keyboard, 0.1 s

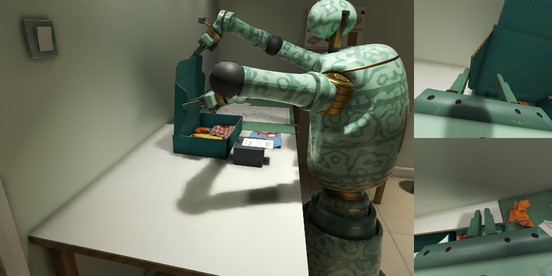R -61 120 1312, -68 71 19, 24 -2 97, 9. L -71 273 1055, -90 30 31, 33 0 94, 56. Base. Camera 1266, 0 37 93, 100 0 0

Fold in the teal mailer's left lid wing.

L> d2 w2
